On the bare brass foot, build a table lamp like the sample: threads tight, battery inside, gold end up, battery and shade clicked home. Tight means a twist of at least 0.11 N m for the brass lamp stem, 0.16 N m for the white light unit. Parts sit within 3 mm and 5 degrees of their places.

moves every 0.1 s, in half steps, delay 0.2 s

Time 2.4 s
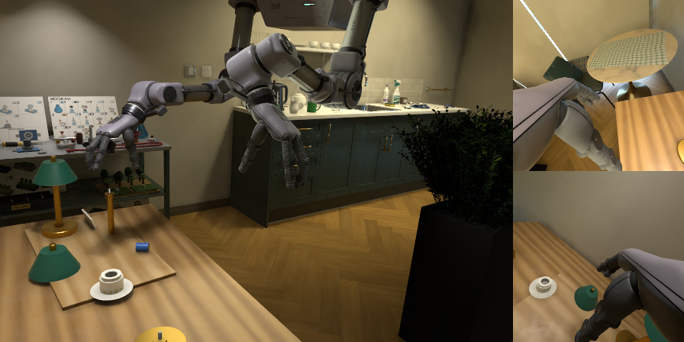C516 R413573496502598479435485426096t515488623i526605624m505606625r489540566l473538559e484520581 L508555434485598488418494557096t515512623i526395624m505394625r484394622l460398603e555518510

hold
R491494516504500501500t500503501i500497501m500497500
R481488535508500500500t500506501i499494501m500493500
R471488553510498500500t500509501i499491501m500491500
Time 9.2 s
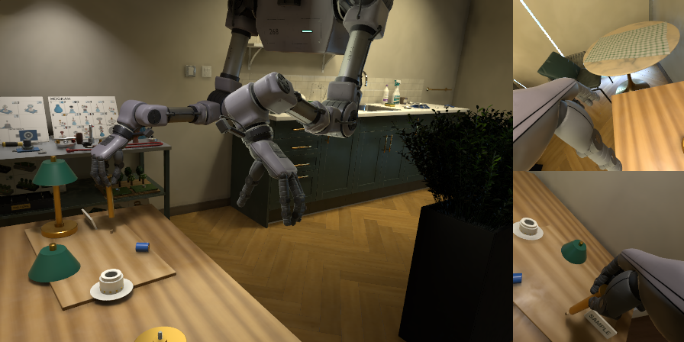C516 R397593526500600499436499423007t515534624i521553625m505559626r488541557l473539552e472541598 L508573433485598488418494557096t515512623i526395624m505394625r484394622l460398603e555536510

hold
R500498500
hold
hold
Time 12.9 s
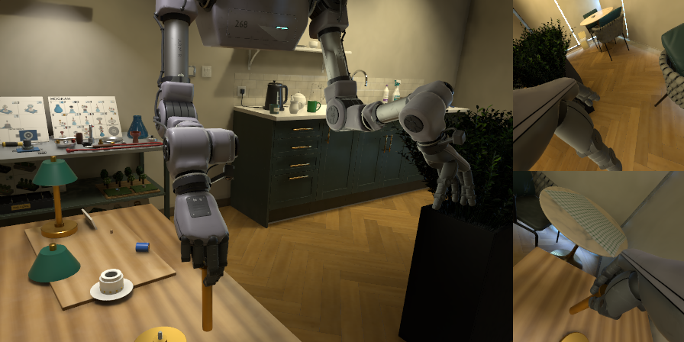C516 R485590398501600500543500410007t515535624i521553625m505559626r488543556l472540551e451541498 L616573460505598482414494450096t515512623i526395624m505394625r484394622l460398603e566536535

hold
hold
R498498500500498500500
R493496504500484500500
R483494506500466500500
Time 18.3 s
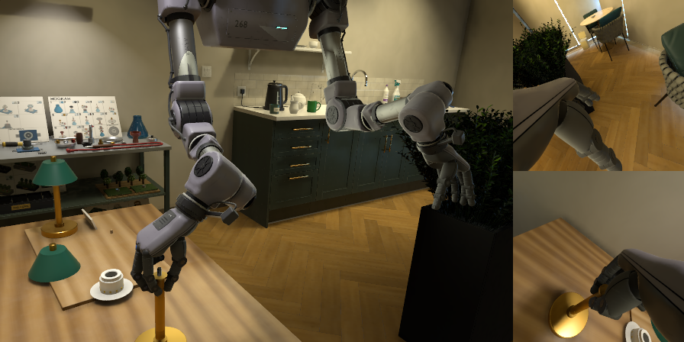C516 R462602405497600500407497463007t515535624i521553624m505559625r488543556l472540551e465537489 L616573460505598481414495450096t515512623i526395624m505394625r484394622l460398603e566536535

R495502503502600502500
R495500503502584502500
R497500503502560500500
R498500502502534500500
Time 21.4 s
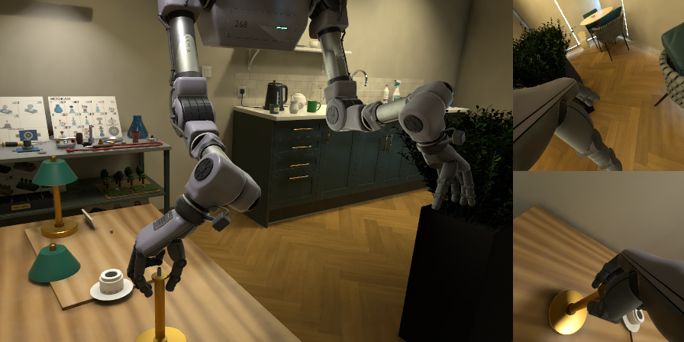C516 R462602406499600503409501459022t515528624i522565626m505566626r489540566l473537559e462539492 L616573460504598482414494450096t515512623i526395624m505394625r484394622l460398603e566536535

R500500502497398497500
R498500502495396497500
R498498502495404497500
R500498502498406498500
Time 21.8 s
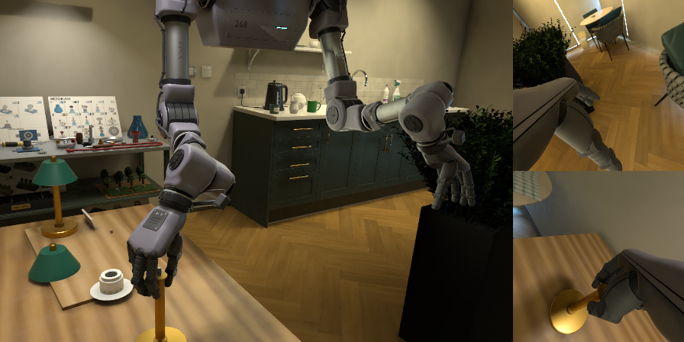C516 R462602406499600502462502408022t515528624i522565626m505566626r489540566l473537559e449543506 L616573460504598482414494450096t515512623i526395624m505394625r484394622l460398603e566536535

R500498500500408498500
R500498500500412498500
R498498500502412498500
R498500500502412498500
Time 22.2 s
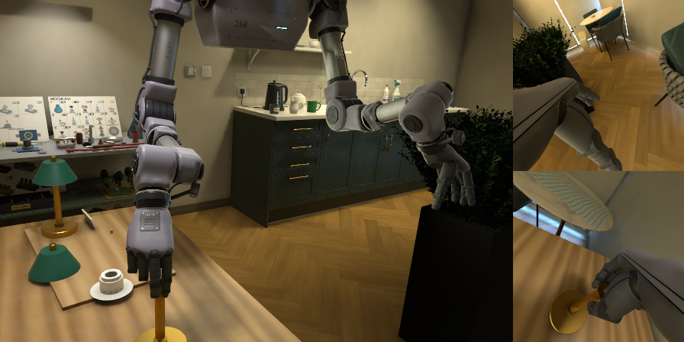C516 R462601407499600500539500408022t515528624i522565626m505566626r489540566l473537559e430541505 L616573460505598481414494450096t515512623i526395624m505394625r484394622l460398603e566536535

R498498498502408498500
R498498498502406498500
R500498498502404498500
R498498498502400498500
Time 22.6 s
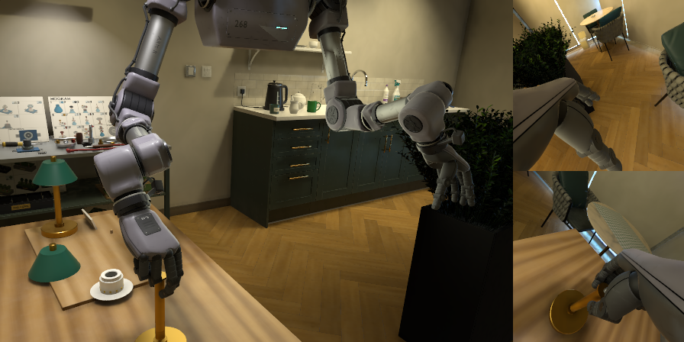C516 R462602407498600500583501444022t515528624i522565626m505566626r489540566l473537559e423537496 L616573460505598481414494450096t515512623i526395624m505394625r484394622l460398603e566536535

R498496498502398500500t500503500i500496500m500496500
R498496498502400500500t500504500i499494500m500494500
R500496498504408499500i499494500m500494500
R500496500504428499500t500504500i499494499m500494499
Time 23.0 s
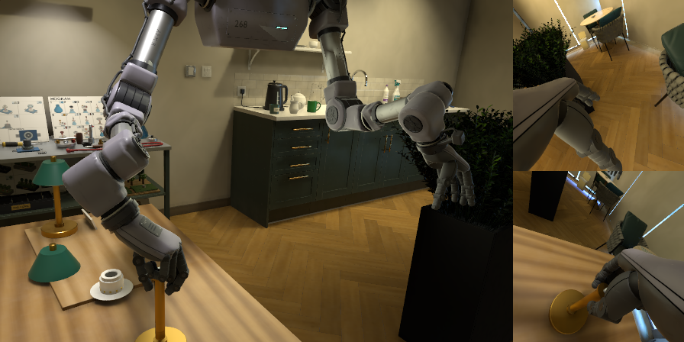C516 R461602407499600498597501523019t515530624i522563626m505564626r489540566l473537559e432530473 L616573460505598481414495450096t515512623i526395624m505394625r484394622l460398603e566536535

R500496500502454502500t500499500i499494499m500494499
R500498502502480502500t500503499i500497499m500498499
R500500500502508502500t501512496i500495498m500496498r500500498l500500498
R498504500500536502500t502521493i499492497m500493496r500500497
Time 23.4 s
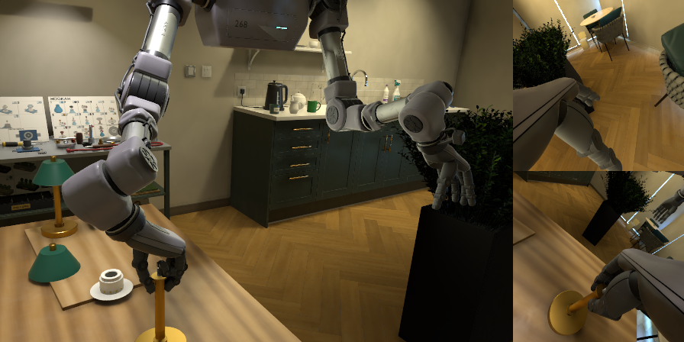C516 R461601407501600499578500562012t515531625i521558626m505558626r489540566l473537559e441525464 L616573460505598481414495450096t515512623i526395624m505394625r484394622l460398603e566536535

R498504500500562500500t502522492i499490496m500491495l500500497
R500506502500584500500t503520493r500500497
R500506502500596500500r500500497l500500498
R500504502500602498500m500491496l500500498
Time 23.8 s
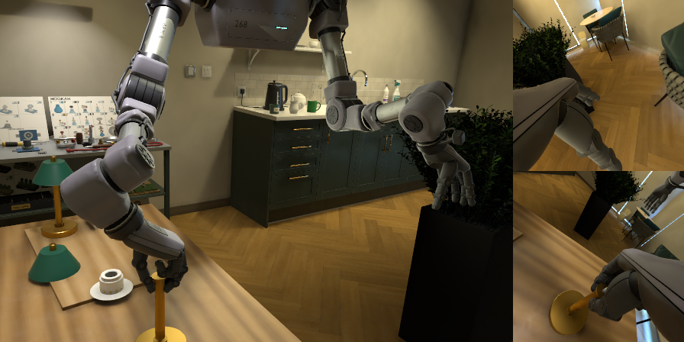C516 R461602407499600500593501536009t514533623i521557625m505558625r489540563l473537557e432530473 L616573460504598481414494450096t515512623i526395624m505394625r484394622l460398603e566536535

R500506502500602498500r500500497l500500498
R500506502500600498500
R502504502498596498500r500501497l500501498
R500504500498594500500
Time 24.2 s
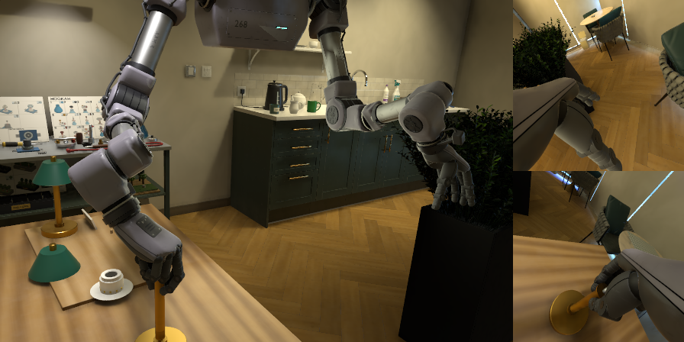C516 R462602407499600501596501472009t515533624i521557625m505558625r489540560l473537554e423534488 L616573460504598481414494450096t515512623i526395624m505394625r484394622l460398603e567536535

R500504500498590500500
R500504500498590500500r500501499l500501499
R500504500500588500500
R500506500500590502500
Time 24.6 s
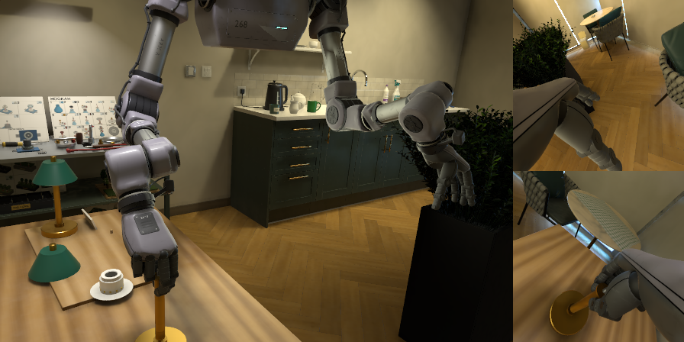C516 R462602407500600500556500417009t515533624i521557625m505558625r488541557l473538553e427540503 L616573460505598481414494449096t515512623i526395624m505394625r484394622l460398603e566536535

R500506500500592502500r500501499l500501499
R500504500500598502500
R500504500500602502500
R498506500500600502500
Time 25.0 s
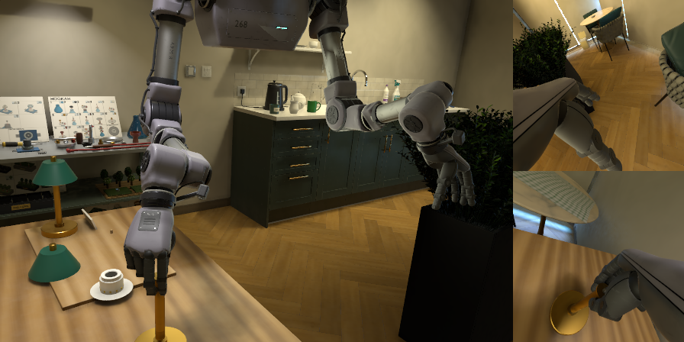C516 R462602406501600501493501400009t515533624i521557625m505558625r488542556l472539552e441543508 L616573460505598481414495450096t515512623i526395624m505394625r484394622l460398603e566536535

R498504500500602502500
R498504500501602504500
R498506500503604503500
R498504500502604502500
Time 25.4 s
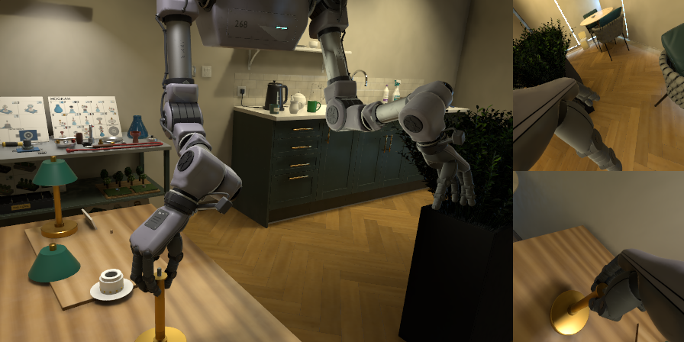C516 R462602406502600500427501432009t515533624i521557625m505558625r488543556l472540551e456542501 L616573460505598481414495449096t515512623i526395624m505394625r484394622l460398603e566536535

R498504500502602502500
R496502501502602502500
R496500501502590502500t502510497i500495498m500496498
R498498502502572500500t501500500i500500501m500499500
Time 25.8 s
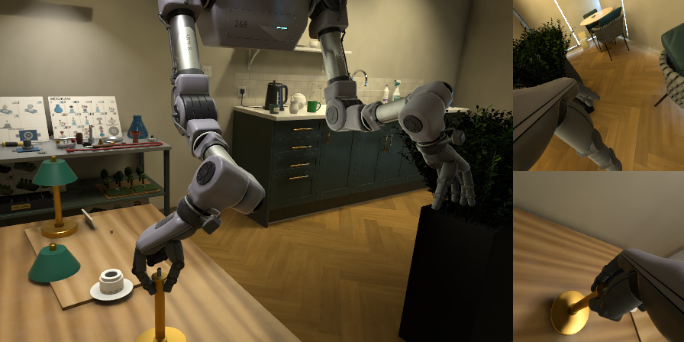C516 R461602406500600499401500511009t514533624i521557625m505558625r488543556l472540551e468532478 L616573460505598481414495450096t515512623i526395624m505394625r484394622l460398603e566536535

R498498502502546500500t500499500i500501500m500501500
R498498500
Rt500500499i500501499m500501499
Ri500502500m500501500
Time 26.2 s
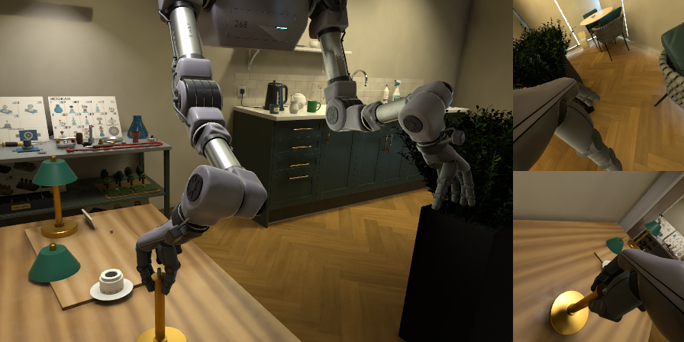C516 R461602406500600500416500553013t514531624i521558625m505559625r488543556l472540551e469525467 L616573460505598481414494450096t515512623i526395624m505394625r484394622l460398603e566536535

Rt501497500i500504500m500504500
Rm500503500
R500500500500488500500
R502500500500466500500t500499500i500503500m500502500r500498504l500499503
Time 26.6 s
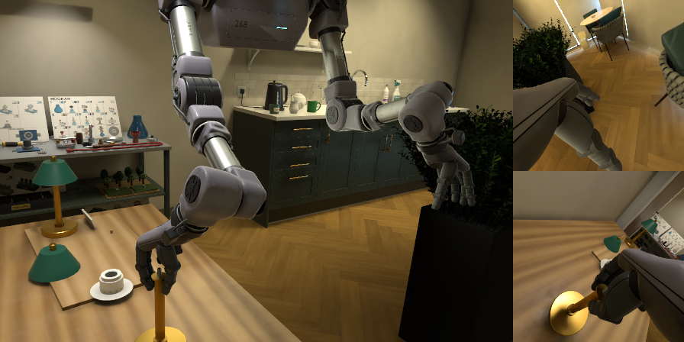C516 R461601406500600500416500554017t514529624i522561625m505562625r488543556l472540551e469524467 L616573460505598481414494450096t515512623i526395624m505394625r484394622l460398603e566536535

R502502502500440500500t500501500r500497506l500499504
R502502502500418500500m500502501r500497507l500499504
R500502500498402500500r500499506l500499505
R502502500498400500500r500500504
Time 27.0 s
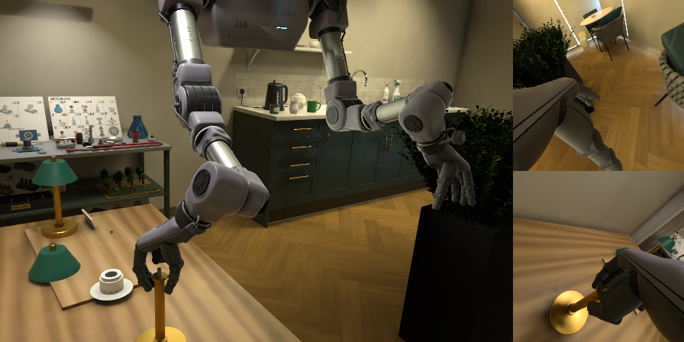C516 R461601406500600500403500524021t515528624i522565625m505564625r489540560l473539554e468529474 L616573460505598481414494450096t515512623i526395624m505394625r484394622l460398603e566536535

R500500502498398500500t500500501r500501503l500499503
R500500502498396500500
R500500502498396500500
R500500500498396498500
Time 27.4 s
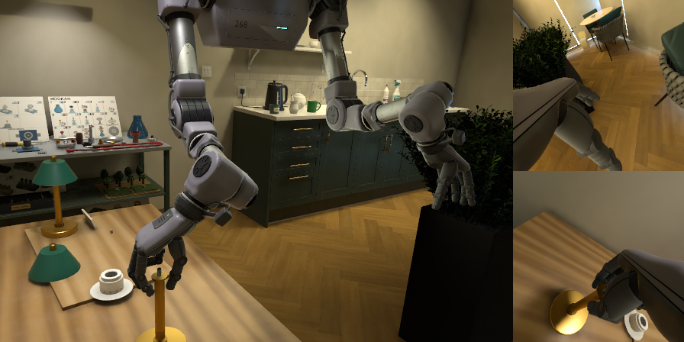C516 R462601406500600501412500452021t515529624i522565625m505565625r489540566l473538559e462539493 L616573460504598482414494450096t515512623i526395624m505394625r484394622l460398603e566536535

R500500500500398498500
R500500502500398498500
R500498502498404498500
R500498500498406498500
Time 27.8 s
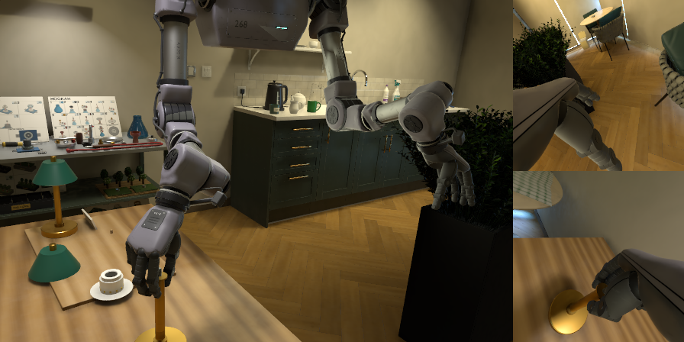C516 R462602406499600501470501404021t515529625i522565625m505565625r489540566l473538559e449543506 L616573460504598482414494450096t515512623i526395624m505394625r484394622l460398603e566536535

R500500500500410498500
R500498500500412498500
R498498502502412498500
R498500500502412498500
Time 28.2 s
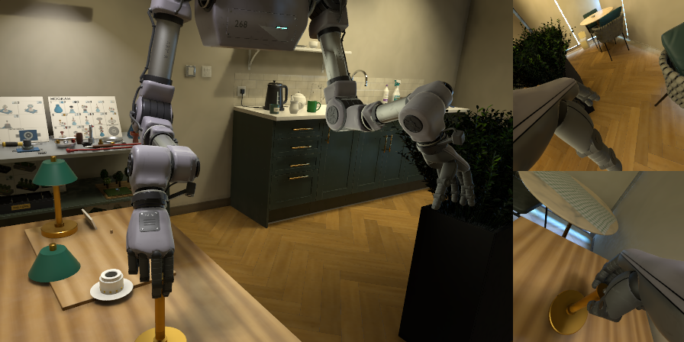C516 R462602407499600500538500408021t515529625i522565625m505565625r489540566l473538559e434542507 L616573460504598481414494450096t515512623i526395624m505394625r484394622l460398603e566536535

R500498498502410498500
R498498500502406498500
R498498500502404498500
R498498498503400497500
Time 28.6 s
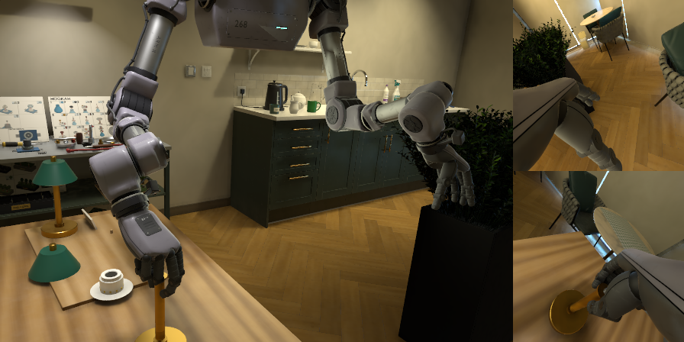C516 R462602407498600499587501451021t515529625i522565625m505565625r489540566l473538559e423537496 L616573460505598481414495450096t515512623i526395624m505394625r484394622l460398603e566536535

R500498498504398499500t500505500i500498501m500496500
R500496498502398500500t500506500i500497501m500495500
R500496500502408500500t500506500i500495500m500494500
R500496500504428499500t500501500i499493500m500494500
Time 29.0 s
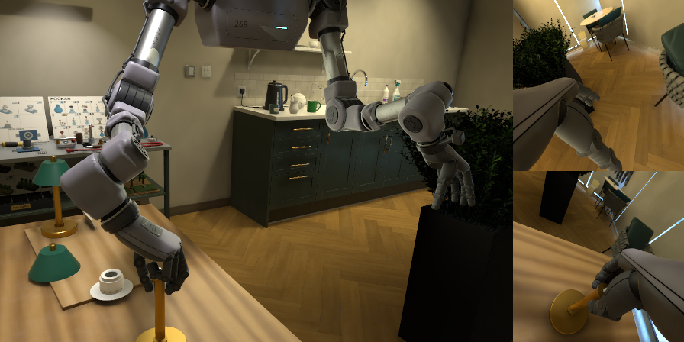C516 R461602407499600499595501532016t515532625i522564626m505562626r489540566l473538559e432530473 L616573460505598481414495449096t515512623i526395624m505394625r484394622l460398603e566536535

R502498500504454499500i499493499m500499499
R502498502502480502500t500501499i499494500m500500499
R500500500500508502500t500509498i500497499m500497499
R500504500500534502500t501517495i500494498m500492498r500500498l500500498
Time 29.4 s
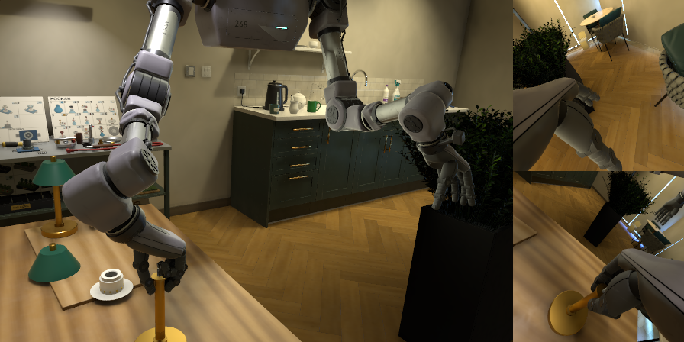C516 R461601407501600500577500564012t515531625i521558626m505559625r489540566l473538559e442524463 L616573460505598481414495449096t515512623i526395624m505394625r484394622l460398603e566536535

R500504500500560500500r500500497
R500506502500584500500t502517495i499493497m500492497l500500497
R500506502500600498500t503519494i499491497m500491496r500500497
R502504502500604498500t503520493i499490496m500490495r500500497l500500498
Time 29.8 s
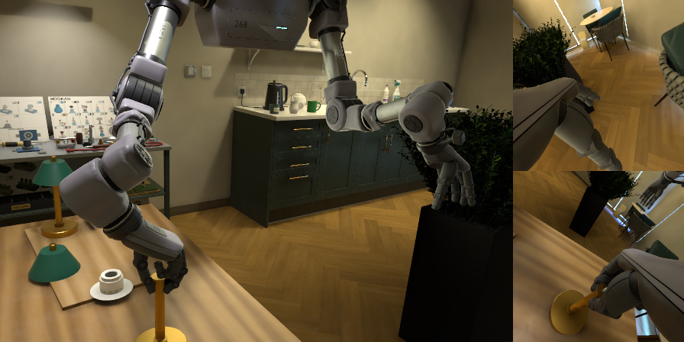C516 R461602407499600500593501536010t514533625i521558626m505559626r489540564l473538557e436528469 L616573460504598481414494450096t515512623i526395624m505394625r484394622l460398603e566536535

R502504502500604498500t503522492i499489496m500489495l500500498
R502506502500598498500t503523491r500500497l500500498
R502504502500596498500m500489495l500501498
R502504500498592500500r500501497l500501498
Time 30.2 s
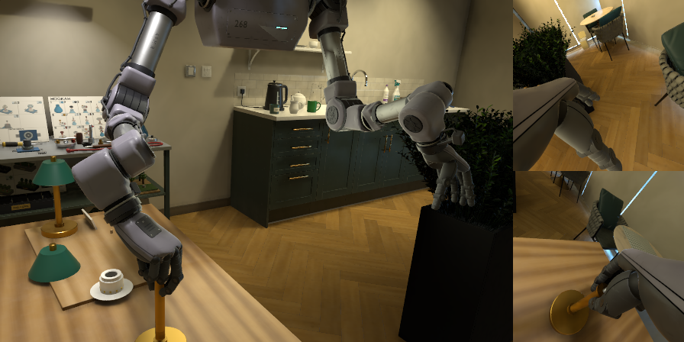C516 R462602407499600501593501463009t514534625i521558626m505558625r489540561l473538555e423534488 L616573460504598481414494450096t515512623i526395624m505394625r484394622l460398603e567536535

R502504500498592500500
R500504500498590500500
R500504500500590500500t504523492r500501498l500501499
R500504500500590502500
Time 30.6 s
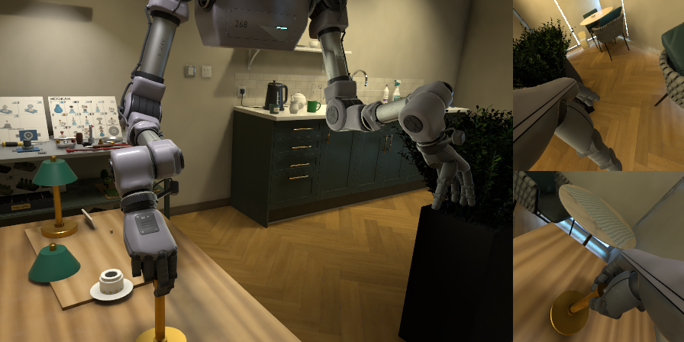C516 R462602407500600500549500413009t514534624i521558626m505558626r488541557l473539552e427540503 L616573460505598482414494449096t515512623i526395624m505394625r484394622l460398603e566536535

R500504498500592502500
R500504498500598502500
R500504500500602502500
R498504500500602502500
